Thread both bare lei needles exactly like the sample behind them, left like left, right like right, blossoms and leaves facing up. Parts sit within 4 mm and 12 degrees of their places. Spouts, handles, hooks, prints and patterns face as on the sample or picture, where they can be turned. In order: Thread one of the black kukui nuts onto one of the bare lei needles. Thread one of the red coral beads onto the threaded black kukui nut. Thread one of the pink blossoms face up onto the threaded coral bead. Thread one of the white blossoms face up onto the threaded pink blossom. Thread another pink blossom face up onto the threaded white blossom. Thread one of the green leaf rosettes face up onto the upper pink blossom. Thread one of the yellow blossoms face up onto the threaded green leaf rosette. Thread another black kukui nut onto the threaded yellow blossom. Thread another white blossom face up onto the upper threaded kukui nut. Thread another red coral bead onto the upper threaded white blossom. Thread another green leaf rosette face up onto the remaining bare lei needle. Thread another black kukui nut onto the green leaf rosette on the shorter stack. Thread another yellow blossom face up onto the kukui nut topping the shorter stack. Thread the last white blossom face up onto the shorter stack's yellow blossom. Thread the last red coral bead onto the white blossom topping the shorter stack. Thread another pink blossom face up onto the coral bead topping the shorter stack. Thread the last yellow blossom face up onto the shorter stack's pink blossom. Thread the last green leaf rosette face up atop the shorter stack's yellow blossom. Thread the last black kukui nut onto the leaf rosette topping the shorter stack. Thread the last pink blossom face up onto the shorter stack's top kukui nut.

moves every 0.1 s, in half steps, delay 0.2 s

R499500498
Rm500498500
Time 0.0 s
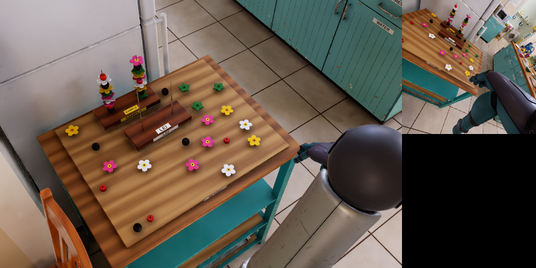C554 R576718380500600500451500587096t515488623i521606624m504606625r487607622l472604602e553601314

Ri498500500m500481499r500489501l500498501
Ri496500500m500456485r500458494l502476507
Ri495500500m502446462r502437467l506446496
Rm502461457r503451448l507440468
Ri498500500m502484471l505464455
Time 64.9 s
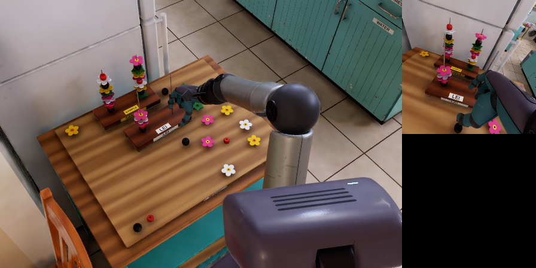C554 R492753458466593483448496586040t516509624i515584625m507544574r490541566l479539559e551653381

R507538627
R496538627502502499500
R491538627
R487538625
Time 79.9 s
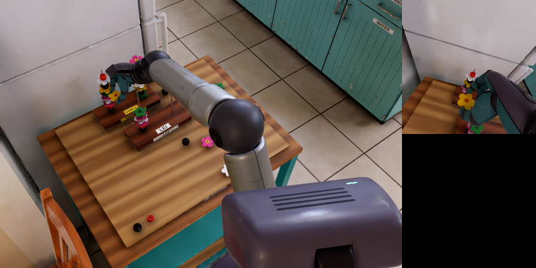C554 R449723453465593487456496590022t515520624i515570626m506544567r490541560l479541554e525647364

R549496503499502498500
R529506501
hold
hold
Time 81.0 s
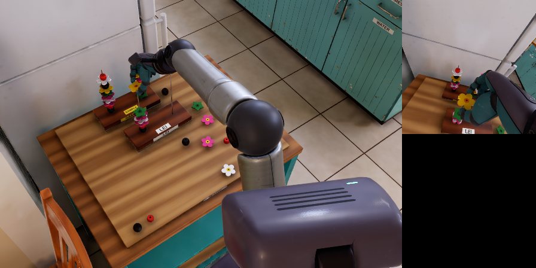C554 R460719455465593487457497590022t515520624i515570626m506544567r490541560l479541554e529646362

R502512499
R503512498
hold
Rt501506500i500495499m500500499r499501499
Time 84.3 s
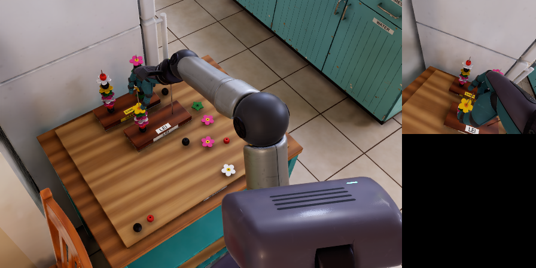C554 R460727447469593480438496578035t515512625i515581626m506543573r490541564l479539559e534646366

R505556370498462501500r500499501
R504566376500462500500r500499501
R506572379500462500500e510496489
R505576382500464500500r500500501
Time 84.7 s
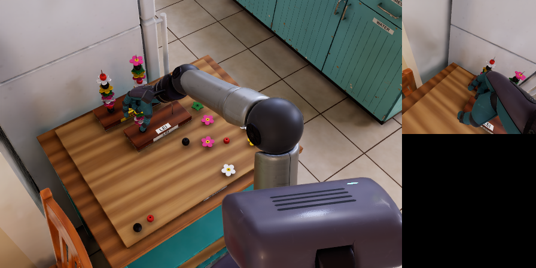C554 R460733427474593473422496563034t515513625i515581626m506543574r490540565l479539559e539644362

R505578382500464500500
R505578382500464500500
R506578384500464500500
R505578382498464501500
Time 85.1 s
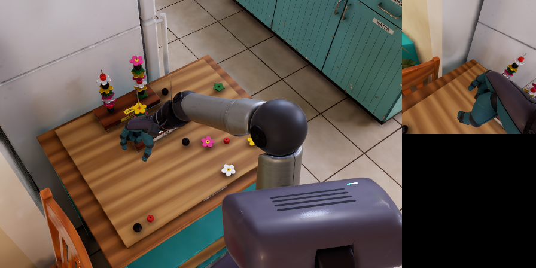C554 R461745408480593469412496547034t515513625i515581626m506543574r490540566l479539559e540644361

R505578382498464501500
R505578382500464500500
R506574388500466500500
R507570400500468500500
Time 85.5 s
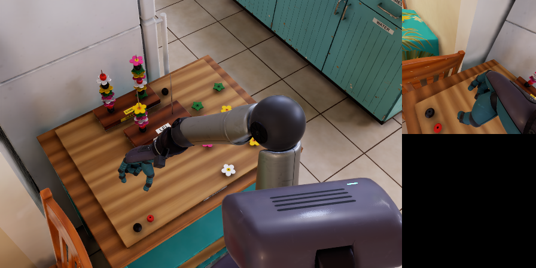C554 R461758390486593465404496529034t515513625i515581626m506543574r490540566l479539559e539645366

R505560417500472500500
R504550434500478500500
R504534453500484500500
R503522470500490500500
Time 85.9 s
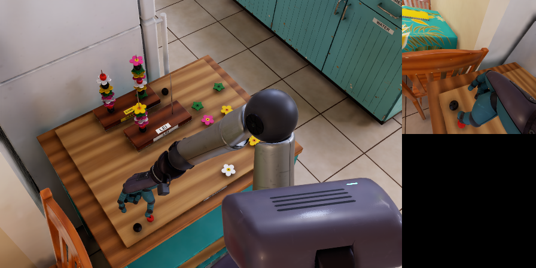C554 R462768376492593463401496513034t515513625i515581626m506543574r490540566l479539559e537649373

R503512482
hold
hold
hold
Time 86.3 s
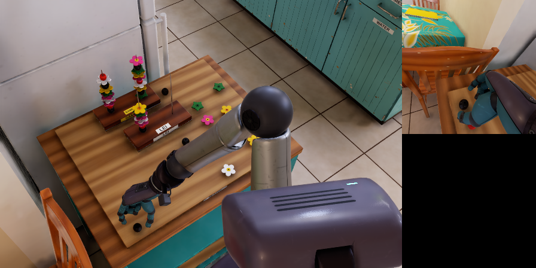C554 R462771372494593463400497509034t515513625i515581626m506543574r490540566l479539559e536651375

hold
R500516500t500505500i500495500
R500532500
R500538500t500505500i500495500
R502532499t500504500i500495500
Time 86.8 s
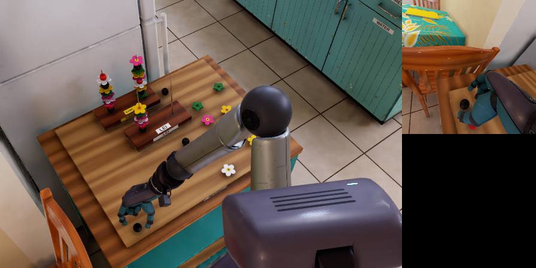C554 R462773372494593463400497509029t516516625i515577626m506543574r490540566l479539559e536652378

R502520499t500504500i500494500
Rt500505500i500494500
Rt500505500i500494500
Rt500505500i500494500
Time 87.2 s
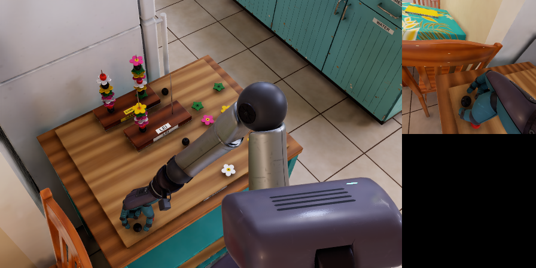C554 R462778372494593463400497509021t516521625i515571626m506543574r490540566l479539559e536655382

Rt499506500i500494500
Rt499506500i500494500
Rt499506500i500494500
Rt500503499i500496499
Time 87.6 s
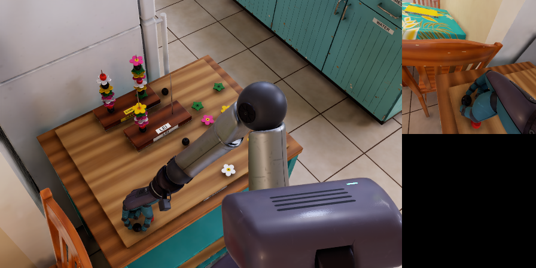C554 R462778372494593463400497509011t515528625i515564626m506543574r490540566l479539559e536656383

Rt501507497i501492497m500500498r500500498l500500499
Rt501509497i501490497m500500497r500500497l501500497
Ri501491497m500500497r500500497
R503496501t501511498m500500497r500500497l501501497
R502490503m500500497r500500497
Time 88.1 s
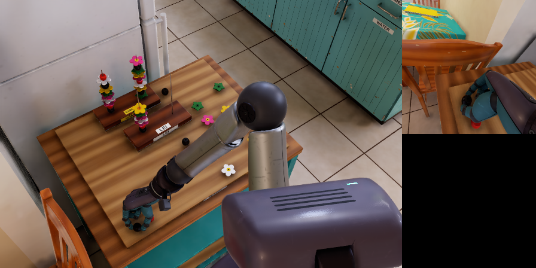C554 R462778372494593463400497509010t515528624i515563626m506544572r490540564l479539557e536656383

R502482511500502500500t501510498m500500497r500500497l500500498
R500466523500506500500m500500497r500500497l500500498
R501450539500510500500
R501430558500516500500m500500497r500501497l500501498
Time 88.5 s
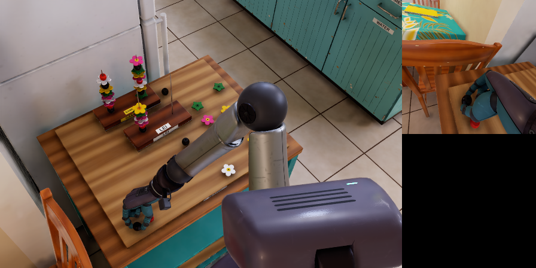C554 R462776373493593463400497509010t515529625i515563625m506544568r490540560l479540554e536654380

R500416577500518500500
R500410592500520500500m500500497
R502410602500522500500m500501498r500501499l500501499
R500412608500524500500
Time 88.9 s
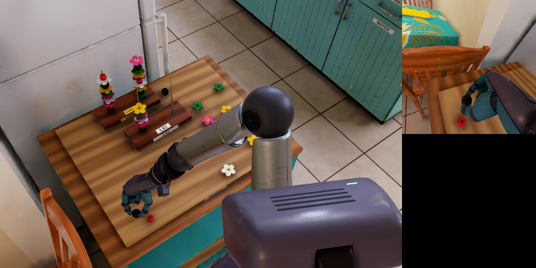C554 R462766382491593464402497517010t515529625i515563625m506544565r490541557l479540552e538648371

R502412611500524500500
R501414612500524500500m500500499r499501499
R501414612500522500500
R501416612500522500500
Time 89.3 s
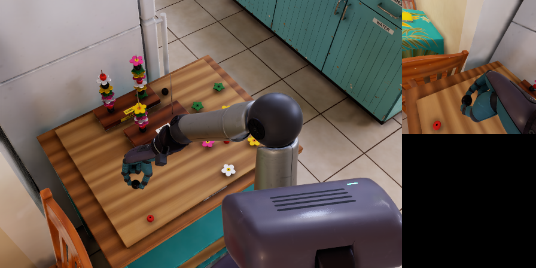C554 R461752399486593465404497529010t515529625i515563625m506545563r490542557l478541551e539645366

R501416612501524502500
R502416614501524502500
R500416615500524500500
R500418615500524500500
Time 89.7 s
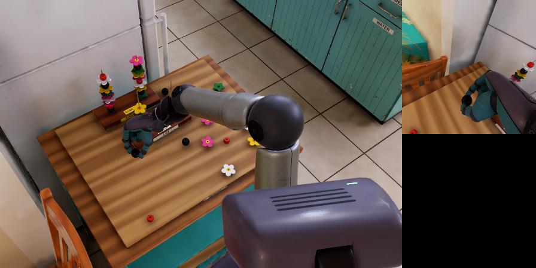C554 R461739417482593467409497541010t515529625i515563625m507545562r490542556l478541551e539645366

R500420615500526500500
R501424612500526500500
R500428608500524500500
R500440596500520500500
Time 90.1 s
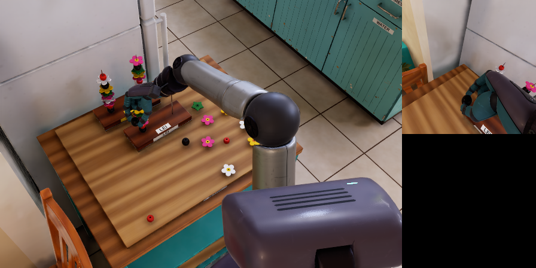C554 R460727436478593470415497553010t515529625i515563625m507545562r490542556l478541551e537647369

R500456584503518501500
R503482562
R502500541501510502500
R502508522
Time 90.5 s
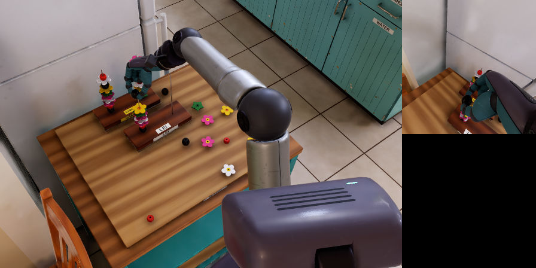C554 R460718451474593472421497562010t515529625i515563625m507545562r490542556l478541551e534650374

hold
hold
hold
hold
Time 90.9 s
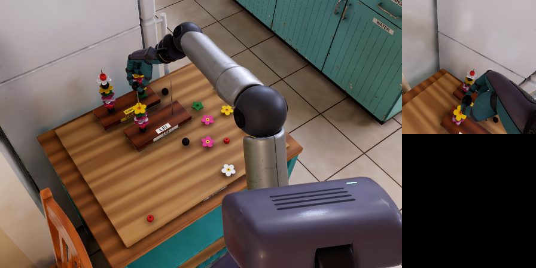C554 R460719455473593473423496564010t515529625i515563625m507545562r490542556l478541551e534652376

hold
R502500496
hold
R502500496
R502502496
R501506497e490500499
R501510497e491502501
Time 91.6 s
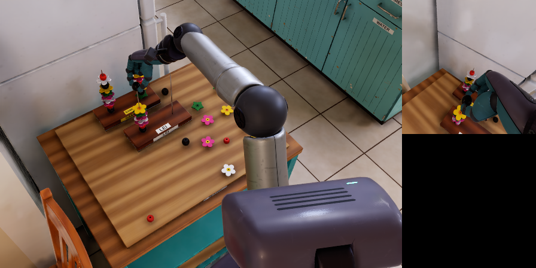C554 R460719455473593473423496564010t515529625i515563625m507545562r490542556l478541551e534651376

R502512499
R501512497
hold
hold
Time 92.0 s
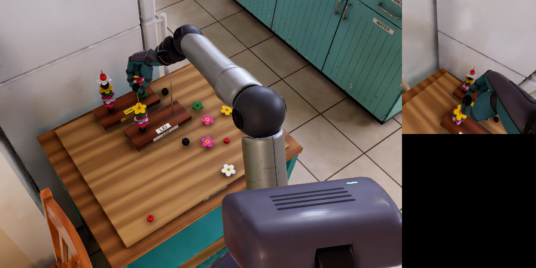C554 R460721455473593473424496564010t515529625i515563625m507545562r490542556l478541551e533652376

hold
R502500499
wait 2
R502524499
R502550499
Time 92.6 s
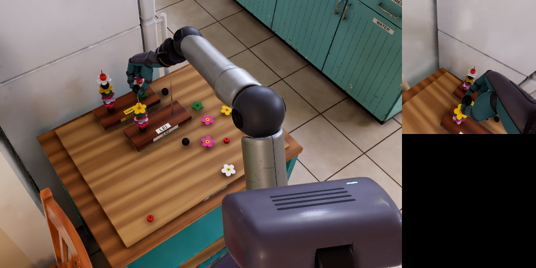C554 R460722455473593473423496564010t515529625i515563625m507545562r490542556l478541551e533652376

R502580499
R502590499
R503582498
R503564498
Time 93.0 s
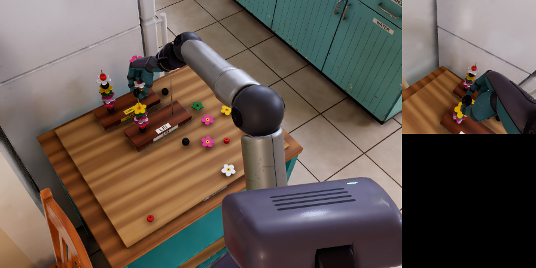C554 R460730455473592473423496564010t515529625i515563625m507545562r490542556l478541551e533654379

R503538498
R501518497
hold
hold
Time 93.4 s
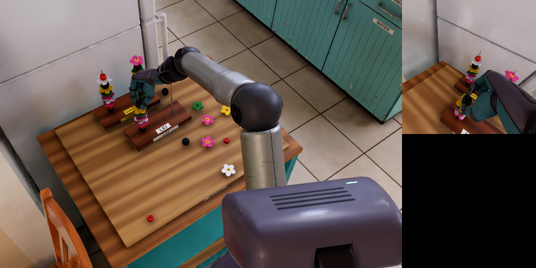C554 R460739455473592473423496564010t515529625i515563625m507545562r490542556l478541551e533656382

R502500499
hold
Rt501507498i501493498
Rt500502500i500498500
R502496499t500499500i500501500
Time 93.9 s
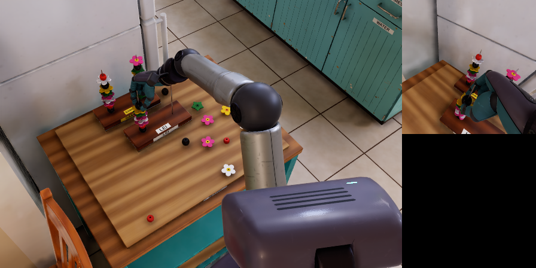C554 R460740455473593473423496564010t515529625i515563625m507545562r490542556l478541551e533656382

R504494502t500497500i500503500
R509488506t500495500i500505500
R517474516t500485500i500516500m500499505r500500503l500499502
R529460520500502500500t500485500i500517500m500499506r500499504l501498505
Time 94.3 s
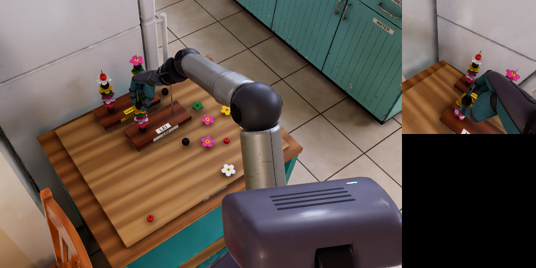C554 R460740455473593473423496564015t515525625i515567626m507545562r490542556l478541551e533656382

R554454500500504500500m500500507r500500505l500499504
R578462471m500500506r500500504
R595492441i500501500m500500505r500500503l500500502
R599524425
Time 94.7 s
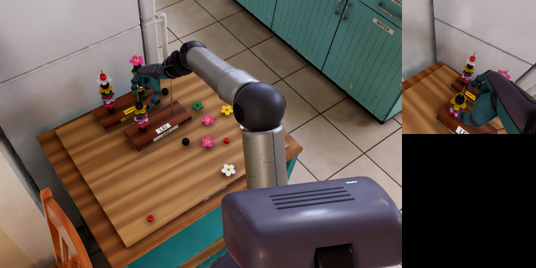C554 R467734456473593474424496565038t515511625i515583626m507544571r490542562l478540556e536653379

R601548424m500500502r500500502l501500502
R603558430
R605562438500498500500l501500502
R606566444r500499501
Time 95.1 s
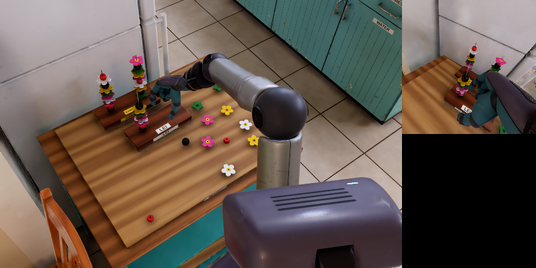C554 R482739445472593474425496566038t515510625i515583626m506544574r490542564l478540558e544648371

R609566447
R607568449499498498500r500499501l500499501
R607568449
R606568447e529504506
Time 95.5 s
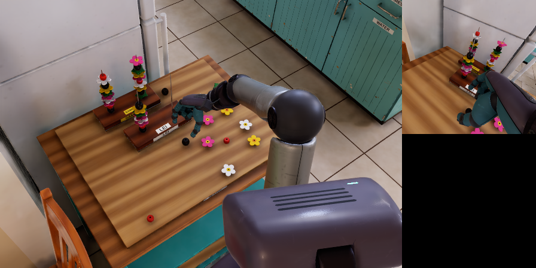C554 R499749437473593474424496565038t515510625i515583626m506544574r490541565l479539559e550647369

R605568445500498500500
R603568446
R596568450
R588566456
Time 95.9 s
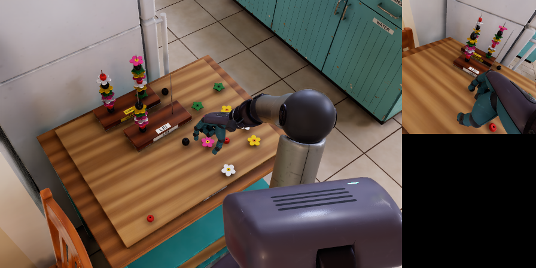C554 R515760429473593474424496565038t515510625i515583626m506544574r490540566l478539560e556647371

R571560463
R555550471
R535538481
R523526488
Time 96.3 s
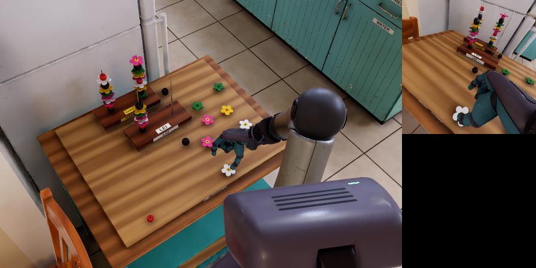C554 R527770423473593473424496564038t515510625i515583626m506544574r490540566l478539560e562650374

hold
hold
hold
hold
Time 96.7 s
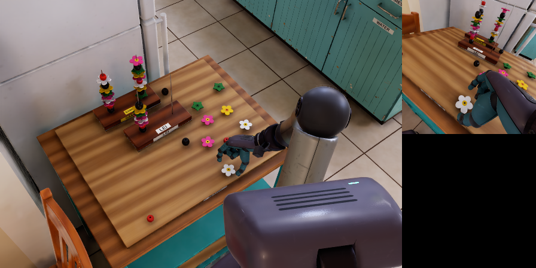C554 R530773421473593473424496564038t515510625i515583626m506544574r490540566l478539560e563652376

R501510497t500504500i500496500
R501522497
R500526496t500504500i500496500
R499522498t500503500i500495500
R499512498t500503500i500495500
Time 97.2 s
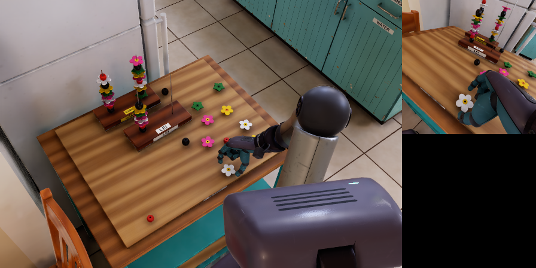C554 R530776421473593473424496564033t515514625i515579626m506544574r490540566l478539560e564653378

Rt500504500i500494500
Rt500504500i500494500
Rt500505500i500494500
Rt500502499i500497499
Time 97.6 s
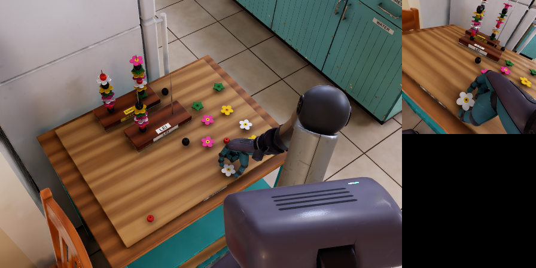C554 R530777421473593473423496564026t515518625i515573626m507544574r490540566l478539560e565654379

Rt501506499i501494499m500500498r500500499l501501498
Rm500500497r500500497
Rt500507499i500494499m500500497l501500497
R496492500i500494499m500500497r500500497l500500497
R490482504m500500497r500500497
R476462510i501494499m500500497l500501498
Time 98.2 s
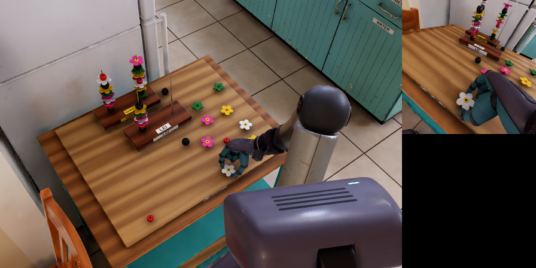C554 R530777421473593473424496564023t515519624i515571626m507544571r490540563l479539557e565654379

R464444518
R444424527m500500498r500501498l500501498
R428410535
R411402543
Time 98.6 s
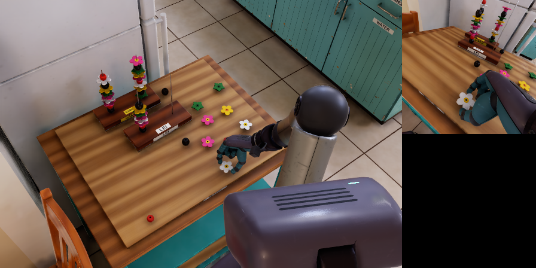C554 R526772423473593473424496564022t515520624i515570625m507544568r490540560l478540555e561651375

R403400548
R397402549
R393402551
R393402551
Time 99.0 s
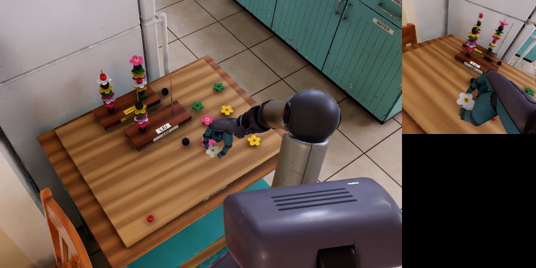C554 R513757430473593473423497564022t515520624i515570625m507544567r490541559l478541553e554646369

R394402553
R394402553
R396402552
R396402552
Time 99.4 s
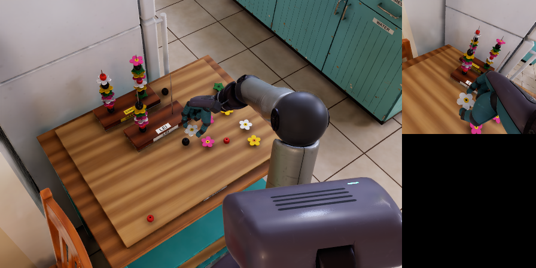C554 R496742439474593473423497564022t515520624i515570625m507544567r490541559l478541553e548646367

R395404550
R392410550
R392420545
R399438538
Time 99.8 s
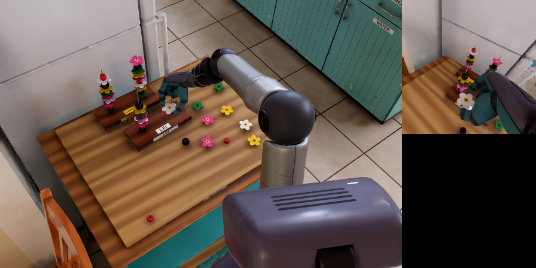C554 R480727447474593473423497564022t515520624i515570625m507544567r490541559l478541553e542647370

R413456530
R435482521
R458500512
R478508506t501506500i500494499
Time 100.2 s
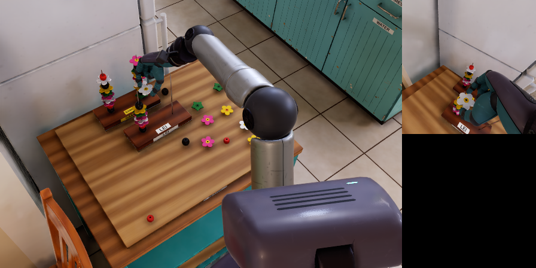C554 R464718454474593473423497564022t515520624i515570625m507544567r490541559l478541553e536650375

hold
R497502499
hold
hold
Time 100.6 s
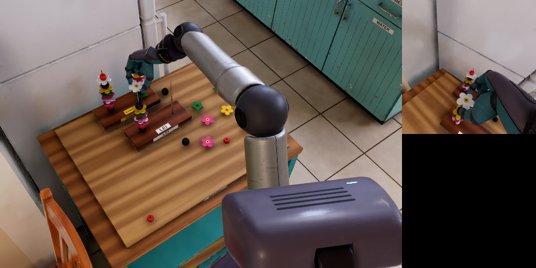C554 R460719455473593473423497564021t515520625i515569625m507544567r490541559l478541553e534651376

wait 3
R504500500
R504504500
R503510501
R502512499
R502512499
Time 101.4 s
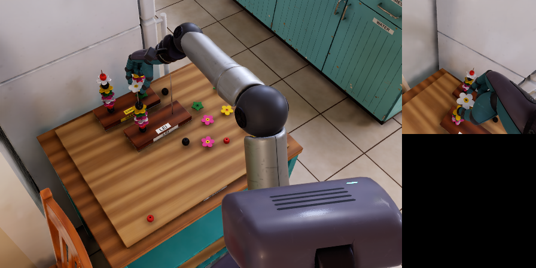C554 R460719455473593473424496564021t515521625i515569625m507544567r490541559l478541553e534651376

R502508499
hold
R502502499
hold
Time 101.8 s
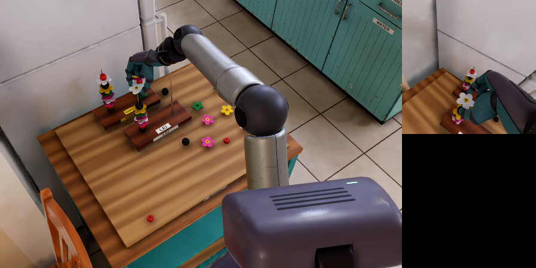C554 R460721455473593473423496564021t515521625i515569625m507544567r490541559l478541553e534652377

hold
hold
R502516499
R502534499
R502554499
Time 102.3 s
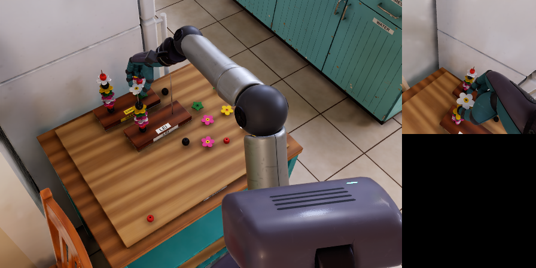C554 R460722455473593474424496564021t515521625i515569625m507544567r490541559l478541553e534652377

R503562498
R503556498
R502542496t499505499i501494499
R501526497
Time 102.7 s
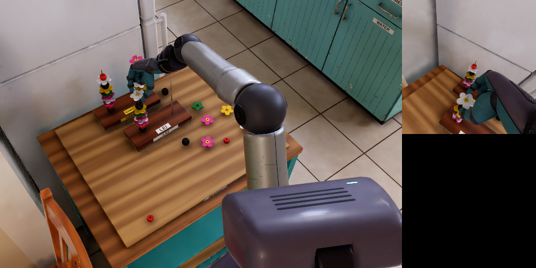C554 R460731455473593473423496564021t515521625i515569625m507544567r490541559l478541553e534654380

hold
R502504499
hold
hold
